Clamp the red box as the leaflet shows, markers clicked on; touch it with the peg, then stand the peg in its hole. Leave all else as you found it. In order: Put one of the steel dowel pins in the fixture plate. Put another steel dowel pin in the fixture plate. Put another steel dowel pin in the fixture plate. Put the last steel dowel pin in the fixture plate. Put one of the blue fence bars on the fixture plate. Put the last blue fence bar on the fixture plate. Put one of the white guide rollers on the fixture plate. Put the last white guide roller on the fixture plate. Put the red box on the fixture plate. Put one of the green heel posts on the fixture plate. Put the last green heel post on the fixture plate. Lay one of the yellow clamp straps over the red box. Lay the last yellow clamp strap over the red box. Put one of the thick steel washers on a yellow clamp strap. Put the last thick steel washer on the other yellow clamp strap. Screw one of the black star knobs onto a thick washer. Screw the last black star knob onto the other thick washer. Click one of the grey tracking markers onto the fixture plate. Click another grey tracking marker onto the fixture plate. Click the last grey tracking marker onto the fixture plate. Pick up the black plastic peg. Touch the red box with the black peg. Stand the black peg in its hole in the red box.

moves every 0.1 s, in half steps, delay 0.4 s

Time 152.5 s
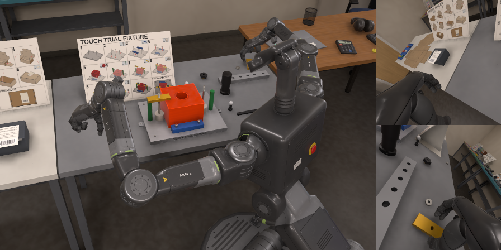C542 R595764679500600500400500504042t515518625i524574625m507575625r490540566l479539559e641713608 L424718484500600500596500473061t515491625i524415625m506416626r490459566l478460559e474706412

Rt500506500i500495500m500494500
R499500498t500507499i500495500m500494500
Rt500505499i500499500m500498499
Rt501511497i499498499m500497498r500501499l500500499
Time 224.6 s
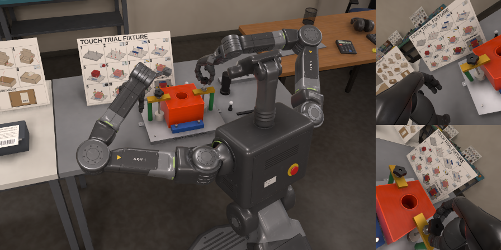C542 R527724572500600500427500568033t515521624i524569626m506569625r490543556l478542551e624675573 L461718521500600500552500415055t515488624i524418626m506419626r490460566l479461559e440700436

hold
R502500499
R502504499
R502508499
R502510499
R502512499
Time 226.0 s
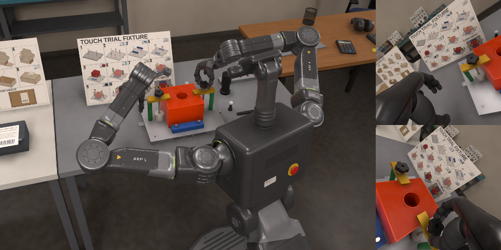C542 R527729572500600500426500568033t515521624i524569626m506569625r490543556l478542551e623677574 L461718521500600500552500415055t515488624i524418626m506419626r490460566l479461559e440700436

R502498499
hold
R502500499
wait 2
R502498499500512500500
R502500499500546500500
R502500499500580500500t502515497i498492498m500493498
R502498499500598500500t502513497m500494498
R502498499500602500500t502515497m500493498
R502498499500602500500t502517497i499491498
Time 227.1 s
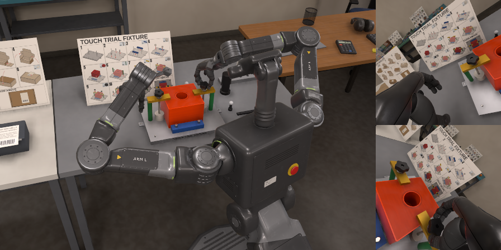C542 R527729572500600500428500569033t515521624i524569626m506569625r490543556l478542551e623676574 L461718521500600500552500415055t515488624i524418626m506419626r490460566l479461559e440700436

R502498499500602500500t503518496m499492498
R502498499500588500500
R502498499500552500500
hold
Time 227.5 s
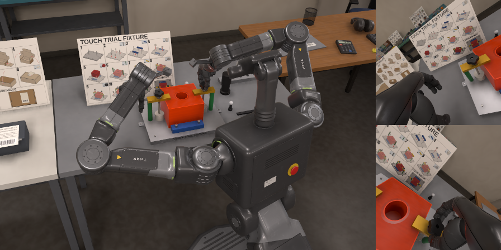C542 R527729572499600500480500598034t515521624i523569625m507570625r490543556l478542551e608670571 L461718521500600500552500415055t515488624i524418626m506419626r490460566l479461559e440700436

hold
hold
Rt503515497i499492498m500493498e497492493
Rt501506499i500497499m500497499
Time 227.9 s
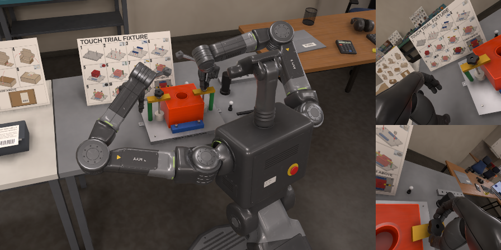C542 R527729572499600500536500593033t514521624i523569626m506570625r490543556l478542551e594669567 L460718521500600500552500415055t515488624i524418626m506419626r490460566l479461559e440700436

Rt500499500i500501500m500501500
R502498499500500500500t500499500i500501500m500501500
Rt500498500i500502500m500502500
Rt500498500i500502500m500502500
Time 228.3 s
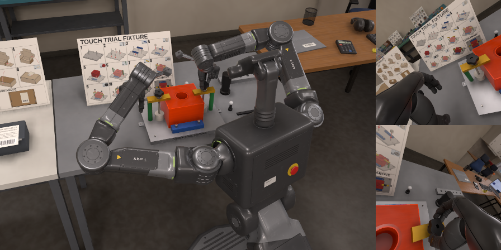C542 R527729572499600500537500593033t515521624i523569626m506570625r490543556l478542551e594667566 L461718521500600500552500415055t515488624i524418626m506419626r490460566l479461559e440701436

Rt500496500i500505500m500505500
Rt501492500i500510500m500510500r500499502l500500503
Ri500510500r500498506l501498505
Rt501496500i500506500r500498504l500499503
Rt500499500r500498506l501498505
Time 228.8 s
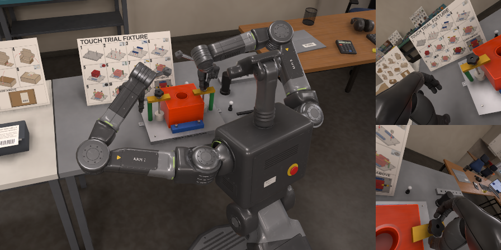C542 R527729572499600500537500593041t514517624i524573626m506574625r490543556l478542551e594667566 L460718521500600500552500415055t515488624i524418626m506419626r490460566l479461559e440701436

Rr500499505
Rr500499505
R500498520499494498500r500500502l500500502e505490496
R497498547499484498500r500500501e514488496
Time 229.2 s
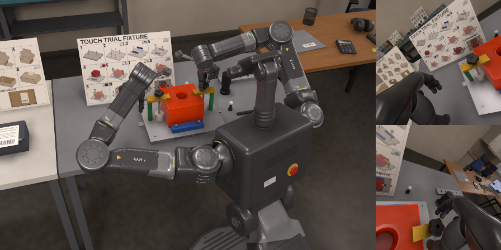C542 R527729572499600500537500593056t515511624i524582626m506582625r490541561l478540556e594667566 L461718521500600500552500415055t515488624i524418626m506419626r490460566l479461559e440701436

R496496554499478498500
R498498545500478500500
R504498538503478501500t500510500
R515500533503478501500t498513500
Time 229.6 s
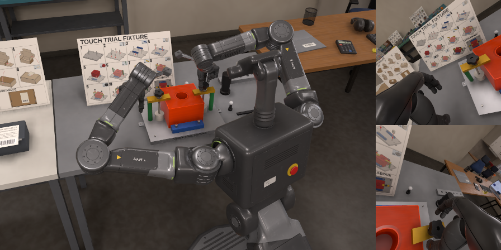C542 R526729576500600500532500595058t515509624i524582626m506582625r490540566l479539559e595666565 L461718521500600500552500415055t515488624i524418626m506419626r490460566l479461559e440700436

R527500521502476499500t494516500
R533500510500476500500t490513500
R533500494500476500500t485510500
R526498480500474500500t485500500
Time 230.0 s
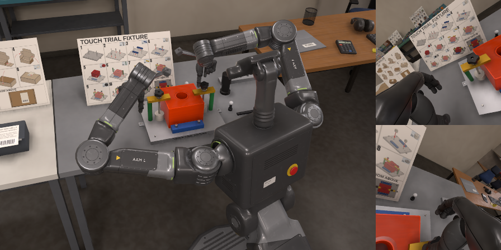C542 R525729583500600500517500598062t523505624i524582626m506582625r490540566l479539560e599667567 L460718521501600500552500415055t515488624i524418626m506419626r490460566l479461559e440700436

R512500468500474500500t489494500
R499500463500474500500t493490500
R487500466499476498500t498487500
R476500471500476500500t502486501
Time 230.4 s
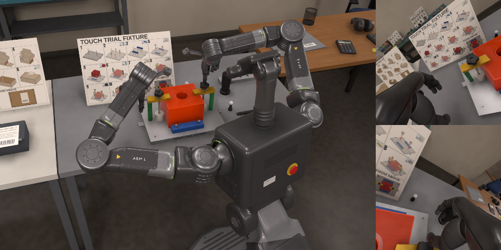C542 R530729584500600500502500600043t514524624i524582626m506582625r490540566l479539560e608668569 L461718522500600500552500415055t515488624i524418626m506419626r490460566l479461559e440700436

R466500478500476500500t506487501
R460498485501476502500t510491501
R461498500500478500500t515497501
R464498513501478502500t517503502
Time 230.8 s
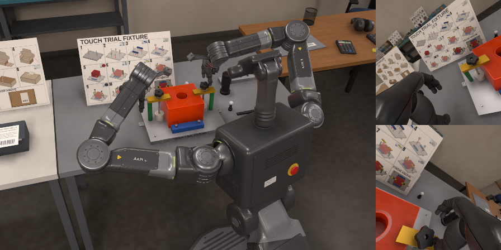C542 R530729579501600500488500599049t503518623i524582626m506582625r490540566l479539560e610668570 L461718521500600500552500415055t515488624i524418626m506419626r490460566l479461559e440701436

R473498527501478502500t517509501
R487502534501478502500t509513500
R503500531501478502500t502514500
R517500523501476502500t498513500
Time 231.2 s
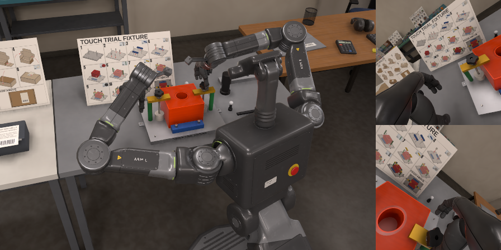C542 R522729577501600500469500595068t513499624i524582626m506582625r490540566l479539560e607670570 L461718521500600500552500415055t515488624i524418626m506419626r490460566l479461559e440701436

R527500512500476500500t495510500
R531500502500476500500t492504501
R530502489500476500500t490496501
R526504475500474500500t487489502
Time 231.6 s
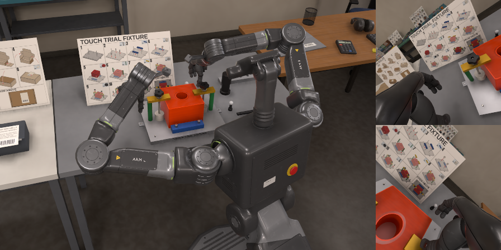C542 R520729583500600500455500589054t529513623i524582626m506582625r490540566l479539560e610673573 L460718521501600500552500415055t515488624i524418626m506419626r490460566l479461559e440701436

R517504464499474498500t486482502
R507506456499474498500t485475503
R492506453499474498500t491469503
R482506453500474500500t499466502e485500500
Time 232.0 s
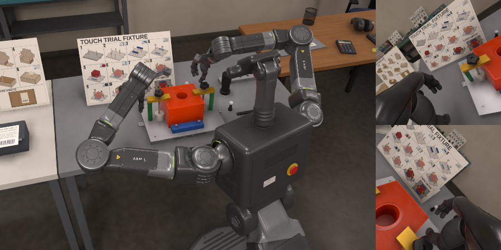C542 R524728583499600501442499582035t523532621i524582626m506582625r490540566l479539560e618676574 L460718522500600500552500415055t515488624i524418626m506419626r490460566l479461559e440700436

R468504466500476500500t506475500
R462500484500478500500t511489500
R466500502500478500500t510498500
R475498513499476503500t511506501
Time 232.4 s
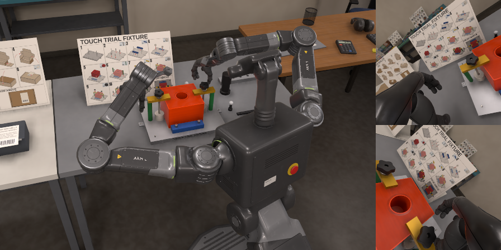C542 R524729576500600500429500570061t501506623i524582626m506582625r490540566l479539560e619677574 L461718521500600500552500415055t515488624i524418626m506419626r490460566l479461559e440701436

R486498522499478503500t507512501
R492498527501478502500t501516501
R500500524501484502500t495516501
R505500517t490515500
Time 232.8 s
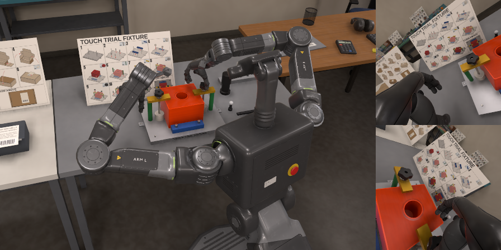C542 R517729574501600500419500558075t518492623i524582626m506582625r490540566l479539560e615678575 L461718521500600500552500415055t515488624i524418626m506419626r490460566l479461559e440700436

Rt485514500
R508500509502498499500t483511500
Rt483504500
Rt485498500
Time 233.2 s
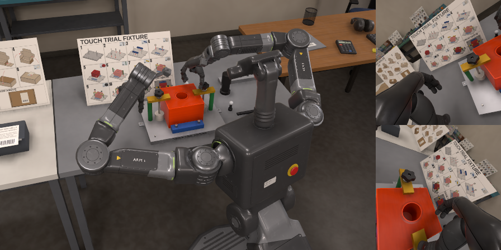C542 R515729577500600500413500550061t531507623i524582626m506582625r490540566l479539560e616681576 L460718521501600500552500415055t515488624i524418626m506419626r490460566l479461559e440700436

Rt488494500
R512500503500492500500t491491501
R520500506500484500500t495488501
R528502505500480500500t498486501
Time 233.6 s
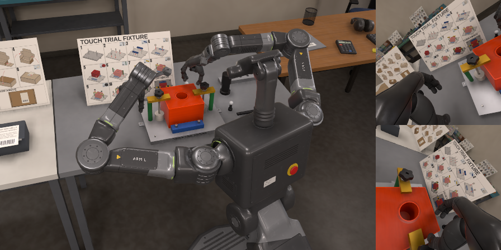C542 R515729578500600500413500549045t515522623i524582626m506582625r490540566l479539560e616681576 L461718522500600500552500415055t515488624i524418626m506419626r490460566l479461559e440700436

R533502496500478500500t501486501
R531502482500476500500t504486501e531510502
R526500471498476501500t507488501e524508500
R517500464500478500500t508492500e515504500
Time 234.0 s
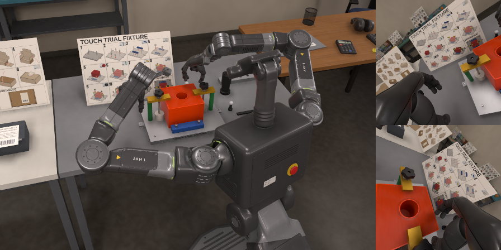C542 R517729580500600501409500542048t507519623i524582626m506582625r490540566l479539560e619683577 L460718521500600500552500415055t515488624i524418626m506419626r490460566l479461559e440700436

R504500459500478500500t510496500
R491498460500478500500t510500501
R480498465498476501500t509504501
R472498477498478501500t508507501
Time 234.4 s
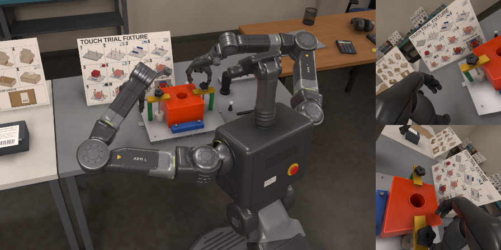C542 R522729576500600501404500526063t508505624i524582626m506582625r490540566l479539560e624684577 L461718521500600500552500415055t515488624i524418626m506419626r490460566l479461559e440701436

R468498488498478501500t505511501
R471498500500478500500t501514500
R477498512500476500500t497516500
R488498523500476500500t494515500
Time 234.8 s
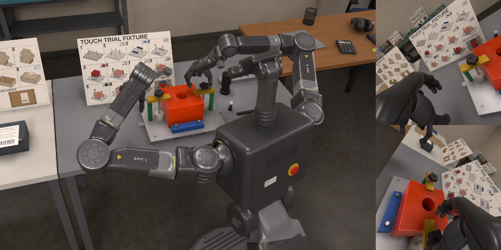C542 R519729569500600501401500510068t518499624i524582626m506582625r490540566l479539560e621686578 L461718521500600500552500415055t515488624i524418626m506419626r490460566l479461559e440700436

R500498529501476502500t492510500
R514500527501476502500t489504500
R527500521500476500500t487497500
R535502511500476500500t486491501
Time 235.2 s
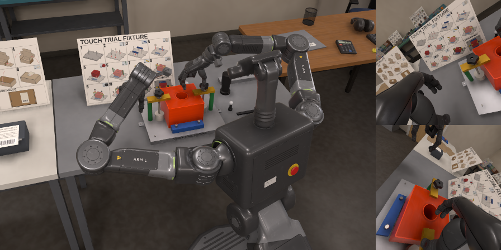C542 R514729569500600500400500495053t528514624i524582626m506582625r490540566l479539560e616689579 L460718521500600500552500415055t515488624i524418626m506419626r490460566l479461559e440700436

R540502497500476500500t488484501e525512502
R541504484500476500500t494479502
R535502471499476498500t501478502
R522500462499476498500t506482501
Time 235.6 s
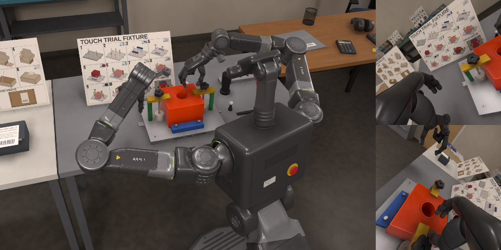C542 R516729573499600500402499479038t514529622i524582626m506582625r490540566l479539560e617693580 L460718521501600500552500415055t515488624i524418626m506419626r490460566l479461559e440700436

R509498457500478500500t511491501
R496498460500478500500t513498501
R485498465499478498500t514504502
R474500476499476498500t511509501
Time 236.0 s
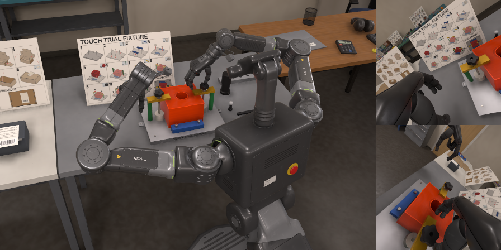C542 R523729570499600501407500463062t503505623i524582626m506582625r490540566l479539560e621694580 L461718522500600500552500415055t515488624i524418626m506419626r490460566l479461559e440700436

R469500485498476501500t504513500
R470500500499476503500t498516500
R475500513500476500500t496515500
R479498531500476500500t490515501e462504497
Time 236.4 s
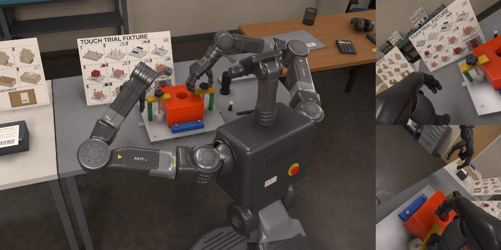C542 R521729564500600501414501449071t521496624i524582626m506582625r490540566l479539560e616695581 L461718521500600500552500415055t515488624i524418626m506419626r490460566l479461559e440700436

R479498546501476502500t485511501
R502500554501476502500t481501501
R537506545500474500500t485492501
R563498520500474500500t488493500
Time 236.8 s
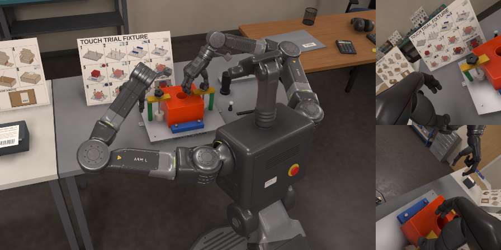C542 R516729564500600500423500437051t536517623i524582626m506582625r490540566l479539560e608697581 L461718521500600500552500415055t515488624i524418626m506419626r490460566l479461559e440700436

R572494495503476501500t496494501
R553496486500482500500t501495501
R526498495
R508500503499498498500
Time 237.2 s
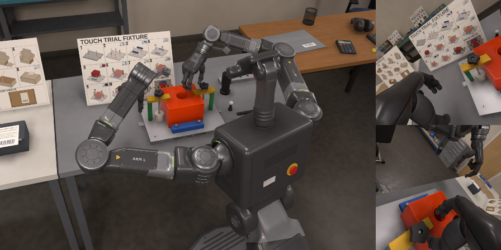C542 R520730573500600500434500425051t514516624i524582626m506582625r490540566l479539560e608699581 L460718522501600500552500415055t515488624i524418626m506419626r490460566l479461559e440700436

hold
R503498501
hold
hold
